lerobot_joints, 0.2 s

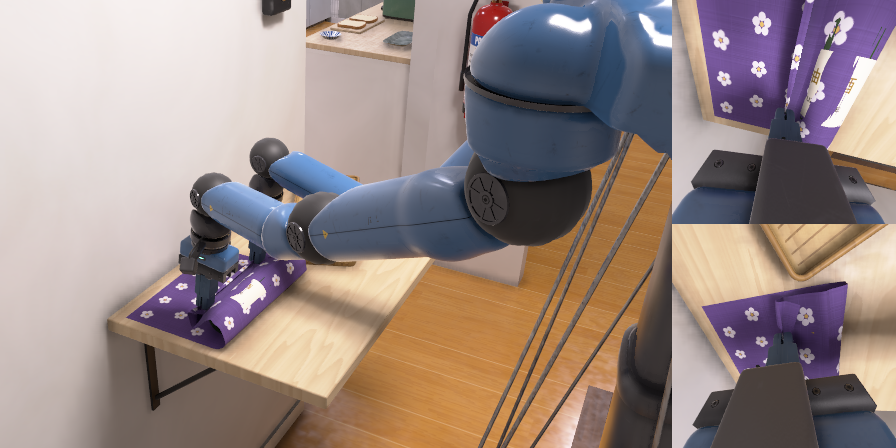R joints 8 27 77 0 -96 87, 622 -295 52, 14 -2 -99, -99 9 -14, 2. L joints -32 53 29 -4 -76 -62, 638 -115 50, 14 -1 -99, -99 9 -14, 2. Torso joints 725. Base. Camera 29 864 828, 30 -83 -48, -93 -36 3
{"right_j1.pos": 8.4, "right_j2.pos": 27.1, "right_j3.pos": 76.7, "right_j4.pos": 0.2, "right_j5.pos": -95.6, "right_j6.pos": 86.9, "right_grip.pos": 2, "left_j1.pos": -31.9, "left_j2.pos": 53.0, "left_j3.pos": 29.5, "left_j4.pos": -3.7, "left_j5.pos": -75.5, "left_j6.pos": -62.3, "left_grip.pos": 2, "t1.pos": 724.8, "forward.pos": 0.0, "left.pos": 0.0, "turn_left.pos": 0.0}

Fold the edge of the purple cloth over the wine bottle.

{"right_j1.pos": 8.5, "right_j2.pos": 27.0, "right_j3.pos": 76.6, "right_j4.pos": 0.2, "right_j5.pos": -95.3, "right_j6.pos": 86.8, "right_grip.pos": 16, "left_j1.pos": -32.0, "left_j2.pos": 52.7, "left_j3.pos": 29.6, "left_j4.pos": -3.9, "left_j5.pos": -75.2, "left_j6.pos": -62.1, "left_grip.pos": 16, "t1.pos": 724.8, "forward.pos": 0.1, "left.pos": 0.0, "turn_left.pos": 0.0}
